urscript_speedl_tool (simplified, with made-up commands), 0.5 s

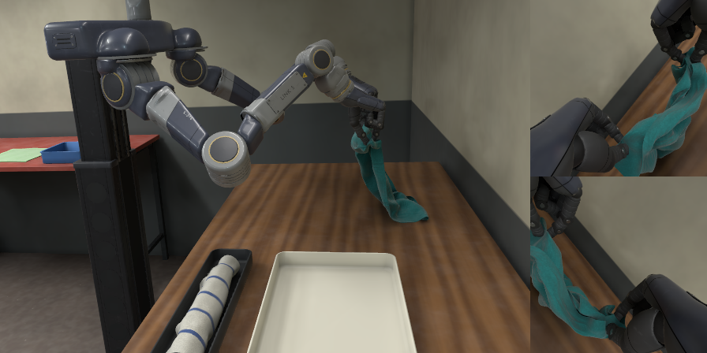R 238 261 1156, 13 99 3, 97 -13 21, 0, tips 17 39 123, 16 55 124, 7 45 62, -10 43 56, -22 42 51. L 261 257 1335, 11 99 -7, -85 13 52, 0, tips 16 -44 124, 16 -60 125, 7 -45 63, -10 -43 56, -22 -42 51. Base. Camera 1351, -2 28 96, 100 6 0

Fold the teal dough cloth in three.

right: speedl(in_tool([-0.014, 0.037, -0.212, -0.09, 0.01, -0.04]), a=5)
right: rq_move(255)
right: set_thumb([0.000, 0.000, 0.000])
right: set_index([0.000, -0.002, -0.001])
right: set_middle([0.000, 0.000, 0.000])
right: set_ring([0.000, 0.000, 0.000])
right: set_little([0.000, 0.000, 0.000])
left: speedl(in_tool([-0.045, -0.045, -0.172, 0.09, 0.00, -0.01]), a=5)
left: rq_move(255)
left: set_thumb([0.000, 0.000, 0.000])
left: set_index([0.000, 0.000, 0.000])
left: set_middle([0.000, 0.000, 0.000])
left: set_ring([0.000, 0.000, 0.000])
left: set_little([0.000, 0.000, 0.000])
set_base([0.000, 0.000, 0.000])
